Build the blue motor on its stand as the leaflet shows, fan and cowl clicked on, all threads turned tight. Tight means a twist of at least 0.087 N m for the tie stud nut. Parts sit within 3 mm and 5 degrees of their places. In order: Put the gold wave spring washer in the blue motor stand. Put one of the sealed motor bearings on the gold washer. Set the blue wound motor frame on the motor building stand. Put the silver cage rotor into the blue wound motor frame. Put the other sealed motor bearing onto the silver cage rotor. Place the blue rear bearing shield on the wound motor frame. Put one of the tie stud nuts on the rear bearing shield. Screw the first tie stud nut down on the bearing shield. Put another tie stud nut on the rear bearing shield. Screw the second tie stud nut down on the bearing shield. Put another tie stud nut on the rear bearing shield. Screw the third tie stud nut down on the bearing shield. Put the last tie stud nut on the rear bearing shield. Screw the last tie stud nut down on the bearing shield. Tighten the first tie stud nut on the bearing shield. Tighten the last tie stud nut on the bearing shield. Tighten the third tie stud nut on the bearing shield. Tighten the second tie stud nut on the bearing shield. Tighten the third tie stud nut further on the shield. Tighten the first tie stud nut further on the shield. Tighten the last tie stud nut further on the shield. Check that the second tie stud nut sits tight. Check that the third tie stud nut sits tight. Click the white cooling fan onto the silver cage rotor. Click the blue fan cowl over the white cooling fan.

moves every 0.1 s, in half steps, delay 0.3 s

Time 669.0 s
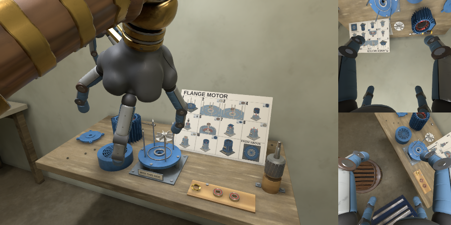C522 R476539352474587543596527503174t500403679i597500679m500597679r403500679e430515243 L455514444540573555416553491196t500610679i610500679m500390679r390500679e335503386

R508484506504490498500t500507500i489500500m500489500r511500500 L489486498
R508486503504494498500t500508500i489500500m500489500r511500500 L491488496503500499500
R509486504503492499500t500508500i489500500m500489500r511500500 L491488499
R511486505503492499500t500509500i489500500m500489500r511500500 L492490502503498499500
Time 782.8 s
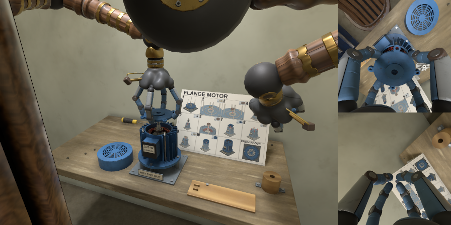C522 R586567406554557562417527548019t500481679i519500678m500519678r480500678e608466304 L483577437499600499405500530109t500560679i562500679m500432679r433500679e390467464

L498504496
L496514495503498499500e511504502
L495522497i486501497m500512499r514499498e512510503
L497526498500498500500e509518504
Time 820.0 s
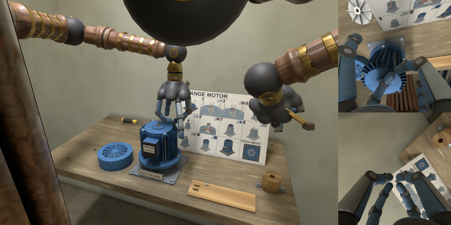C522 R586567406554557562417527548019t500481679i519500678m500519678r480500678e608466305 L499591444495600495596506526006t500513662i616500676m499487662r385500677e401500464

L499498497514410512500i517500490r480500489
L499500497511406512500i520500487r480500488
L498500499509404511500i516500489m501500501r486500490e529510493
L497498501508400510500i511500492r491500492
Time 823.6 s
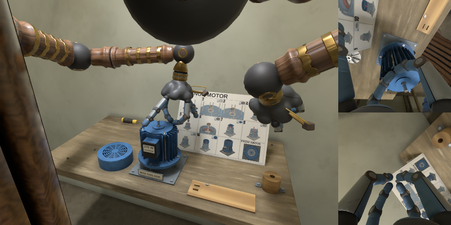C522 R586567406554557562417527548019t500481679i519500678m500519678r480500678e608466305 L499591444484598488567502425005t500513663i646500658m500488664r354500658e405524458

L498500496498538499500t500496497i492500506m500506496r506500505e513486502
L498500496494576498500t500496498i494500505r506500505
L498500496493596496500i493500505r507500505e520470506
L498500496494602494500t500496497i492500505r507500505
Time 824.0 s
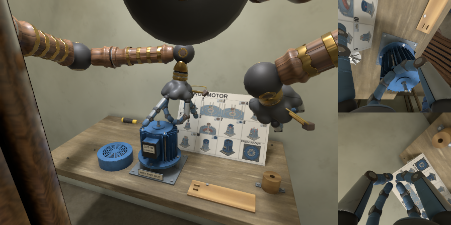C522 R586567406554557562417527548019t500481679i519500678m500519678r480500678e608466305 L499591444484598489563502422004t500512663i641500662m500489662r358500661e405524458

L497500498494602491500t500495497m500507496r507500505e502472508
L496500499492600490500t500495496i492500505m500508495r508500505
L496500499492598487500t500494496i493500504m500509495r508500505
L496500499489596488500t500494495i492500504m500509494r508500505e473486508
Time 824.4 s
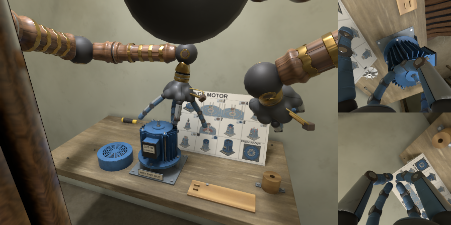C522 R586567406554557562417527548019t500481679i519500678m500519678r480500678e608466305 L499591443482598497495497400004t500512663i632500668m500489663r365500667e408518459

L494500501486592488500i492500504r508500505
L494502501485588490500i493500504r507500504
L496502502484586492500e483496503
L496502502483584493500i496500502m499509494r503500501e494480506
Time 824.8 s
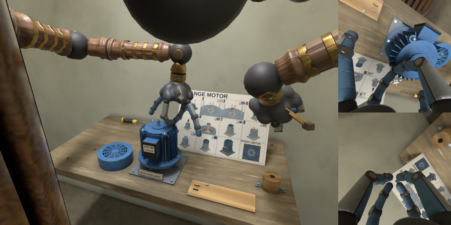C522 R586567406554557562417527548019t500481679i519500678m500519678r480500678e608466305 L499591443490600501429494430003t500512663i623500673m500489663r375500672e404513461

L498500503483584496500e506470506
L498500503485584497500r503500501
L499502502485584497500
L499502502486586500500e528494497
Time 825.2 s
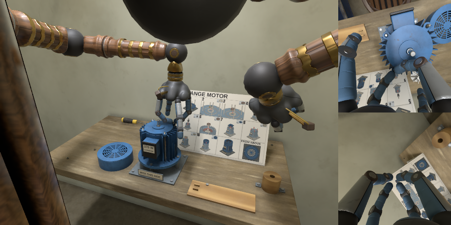C522 R586567406554557562417527548019t500481679i519500678m500519678r480500678e608466305 L499591443494600493401493489003t500512663i617500676m501489663r381500676e400511462

L499502502487590501500
L500502500490594501500e538486497
L500502500493596500500
L500500500494598498500e531484497
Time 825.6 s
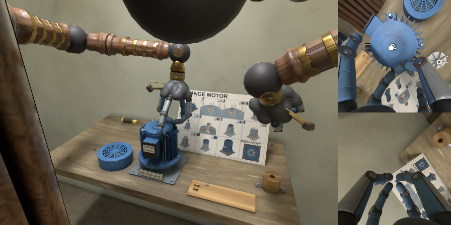C522 R586567406554557562417527548019t500481679i519500678m500519678r480500678e608466305 L499591443488599488415496553003t500512663i616500677m501489663r383500676e403508463

L498500499495600497500
L498502499494602494500e512482501
L498502499494602491500
L498500499493600488500
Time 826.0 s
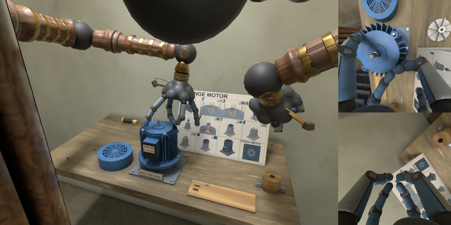C522 R586567406554557562417527548019t500481679i519500678m500519678r480500678e608466305 L498591443481598493473501596003t500512663i616500677m501489663r383500676e409504462

L496500499489596488500e478496505
L497502501487592487500
L497502501486588488500e475496505
L497500501485586490500
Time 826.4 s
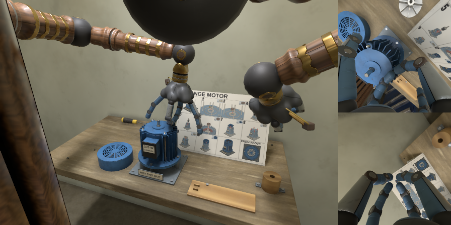C522 R586567406554557562417527548019t500481679i519500678m500519678r480500678e608466305 L498591443486599501547506588003t500512662i616500677m501489663r383500676e408501463

L497502501484584492500
L499502502490558493500e490504501
L498502499495524497500
hold
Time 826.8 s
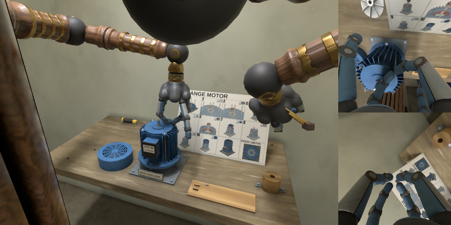C522 R586567406554557562417527548019t500481679i519500678m500519678r480500678e608466305 L498591443493600497592508538003t500511662i616500677m501489663r383500676e403500464

hold
L498498499500500500500
Lt500494496m498510493r502500501
hold
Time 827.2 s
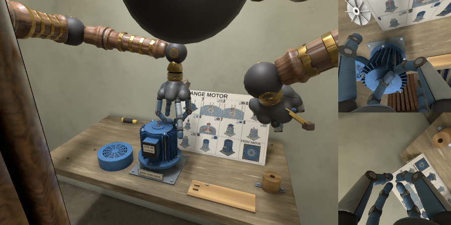C522 R586567406554557562417527548019t500481679i519500678m500519678r480500678e608466305 L498591443494600494598507520003t500511662i616500677m501489663r383500676e401500464

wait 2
L498500499t500497498m499505496
L498502499501498498500t500500499m500501500r499500500
Lt500501500m500499500
L498502499502492501500t500502500m500498500
L498502499507464504500t500503500m500497500r501500500
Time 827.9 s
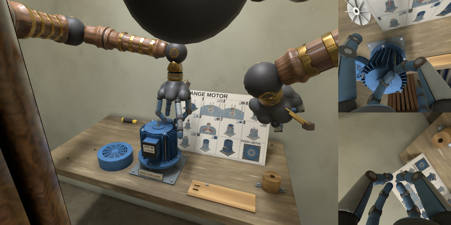C522 R586567406554557562417527548019t500481679i519500678m500519678r480500678e608466305 L499591443494600494598507520003t500511663i616500677m501489663r385500677e401500464

L499500497513432506500t500504500m500496500r501500500e512516496
L499498497514418507500m500495500
L498498496515412510500m500496500
L498500499514410512500i511500494r488500494
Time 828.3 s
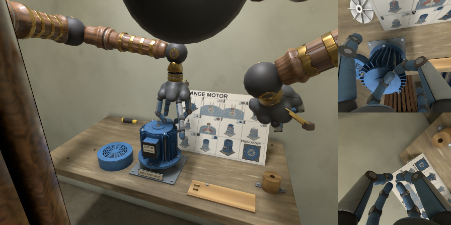C522 R586567406554557562417527548019t500481679i519500678m500519678r480500678e608466305 L499591444494600496595507532007t500513662i616500677m501487663r384500677e402501464

L498500499512406510500i517500491m499500500r483500491e532512492
L498498499509404511500i517500490r483500490
L497498501508400510500i515500490r484500489e519516493
L497500501506398509500i513500490r486500489
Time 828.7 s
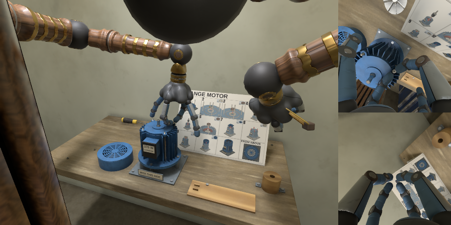C522 R586567406554557562417527548019t500481679i519500678m500519678r480500678e608466305 L499591444487599501555506583014t500516662i618500676m501482663r382500676e406504463

L497498501506398506500r489500491e502516497
L497498501507400504500i507500495
L496498499506402502500i504500497
L496500499510406499500e474522500
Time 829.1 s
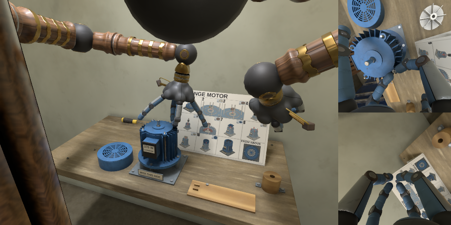C522 R586567406554557562417527548019t500481679i519500678m500519678r480500678e608466305 L499591444481598495482502598014t500516662i639500663m500483663r361500663e409507462

L496500499511408498500r499500499
L497498498513410499500i502500498e476512501
L497498498514412500500i504500496
L498498496516412501500e491508499
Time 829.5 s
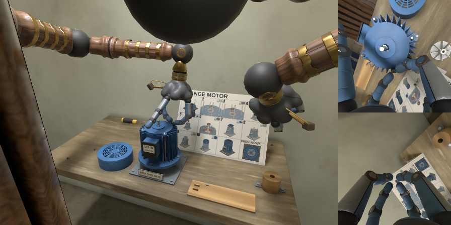C522 R586567406554557562417527548019t500481679i519500678m500519678r480500678e608466305 L499591444487598488420496560014t500516662i645500659m500483663r355500658e404512462

L497500498515414503500
L497498498516416505500
L498498496517416507500e515510496
L498498499516412508500e525506495
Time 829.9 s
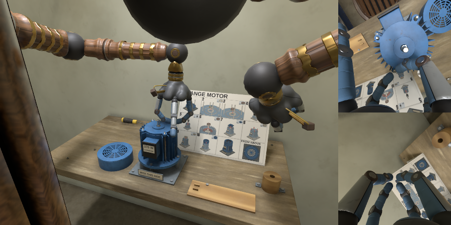C522 R586567406554557562417527548019t500481679i519500678m500519678r480500678e608466304 L499591443494600492400494495014t500516662i643500660m500483663r354500657e400514462

L498500499515410510500
L499500497512408510500e533514490
L498500499509404511500
L498498499509402511500e527518489
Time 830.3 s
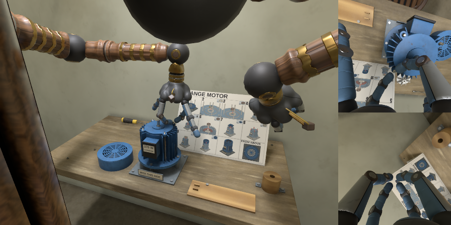C522 R586567406554557562417527548019t500481679i519500678m500519678r480500678e608466305 L499591444491600500424493435014t500516662i643500660m500483663r354500657e402516461

L497498501508400510500
L497498501506398509500e507526490
L497500501505398503500
L497500501506406502500e487530491
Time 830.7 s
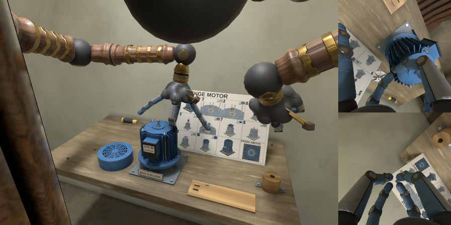C522 R586567406554557562417527548019t500481679i519500678m500519678r480500678e608466305 L499591443483598498487496401014t500516662i643500660m500483663r354500657e407520459

L496498499504440501500
L497498498502478501500
hold
hold
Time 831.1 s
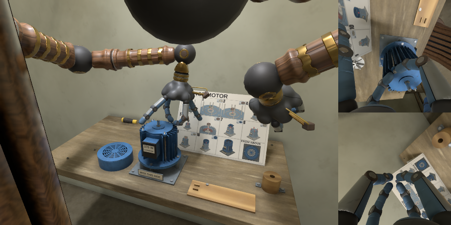C522 R586567406554557562417527548019t500481679i519500678m500519678r480500678e608466305 L499591444483598489559501419014t500516662i643500660m500483663r354500657e406527457

Lt500498500i503500497m500502500e502488504
L497498501501500498500t500496500m500505500e502480508
L497496501t500496500e502478508
Lt500496500m500505500e503480507
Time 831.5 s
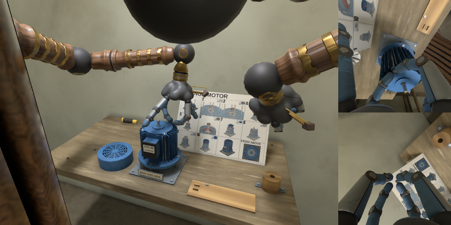C522 R586567406554557562417527548019t500481679i519500678m500519678r480500678e608466305 L499591443484598488567502426014t500516662i643500660m500483663r354500657e406528456

Lt500496500m500505500
L497500498498508499500t500501500m500505500
L497500498496542499500t500499498i503500497m500503497r501500501
L498502496494580498500t500497497i500500499m500505495r504500504e524476504
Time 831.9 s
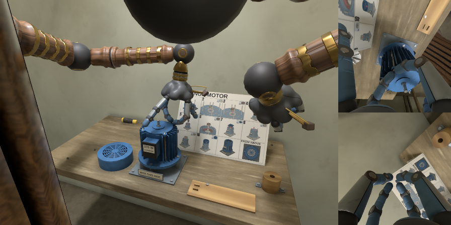C522 R586567406554557562417527548019t500481679i519500678m500519678r480500678e608466305 L499591444484598489567502426005t500512663i642500661m500487663r354500657e405523458

L501502496495600497500i498500501r505500505
L498500496494604494500i498500502r507500506e510472507
L497500498494602491500i499500501r508500506
L496500499493600488500t500496497i499500500m501506496r507500506e487478508
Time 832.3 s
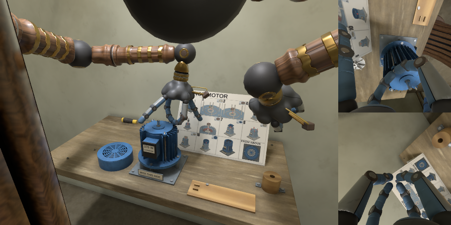C522 R586567406554557562417527548019t500481679i519500678m500519678r480500678e608466305 L499591444482598491541499409004t500512662i641500662m500489663r355500658e407520459

L496500499491598489500t500495497i498500502r508500506
L496500499489594488500i497500502m501507495r508500505e476486508
L496500499486590488500t500494496i492500505m500508495r506500504
L496500502485588490500r506500504
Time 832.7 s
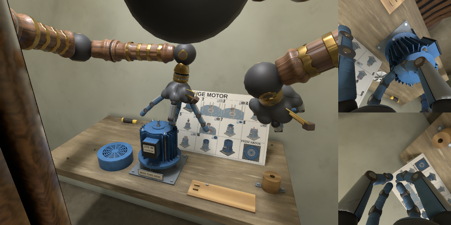C522 R586567406554557562417527548019t500481679i519500678m500519678r480500678e608466305 L499591443485599501465495407004t500512662i636500666m500488662r364500665e406514460

L496500502484586492500i492500505r507500504e483496503
L498500503483584493500i492500504r505500503
L499500502483584496500e506490502
L499502502485584497500i494500503r503500502
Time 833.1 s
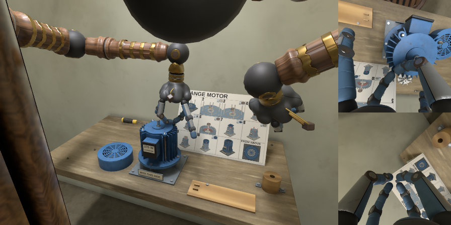C522 R586567406554557562417527548019t500481679i519500678m500519678r480500678e608466305 L499591443493600498412493452004t500512663i629500670m500489662r371500671e401512462

L499502502484584499500i494500503r503500501
L499502502486586500500e530490498
L500502500487588501500
L500502500490592501500m499508494r503500501
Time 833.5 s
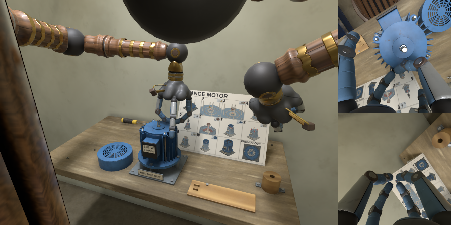C522 R586567406554557562417527548019t500481679i519500678m500519678r480500678e608466305 L499591443493599491401494516004t500512663i621500675m500489662r377500674e400510463

L500502500493594500500i499500500r504500502e534488496
L498500499494598498500
L498500499495602497500e523482498
L499500497494604494500
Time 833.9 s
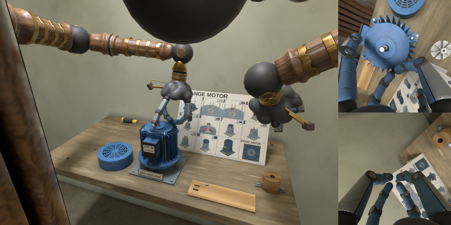C522 R586567406554557562417527548019t500481679i519500678m500519678r480500678e608466305 L498591443485598488433498574004t500512662i617500677m501489663r380500675e406508462

L498500499492604490500e498482503
L497500498492602487500
L497500498490598486500e477492506
L496500499489592488500
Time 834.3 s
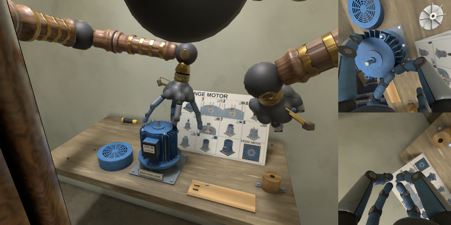C522 R586567406554557562417527548019t500481679i519500678m500519678r480500678e608466305 L498591444481598497503503600004t500511662i616500677m501488663r383500677e410504462

L497500501486590488500e476502503
L497500501487580491500
L497500501492546494500
L498500499497514498500
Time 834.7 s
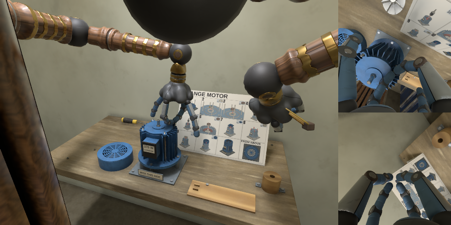C522 R586567406554557562417527548019t500481679i519500678m500519678r480500678e608466305 L499591444490600501571507570004t500511662i616500677m501488663r383500677e405501464

hold
hold
Lt500497498m499506496r501500500
Lt500499499m500502499r501500500
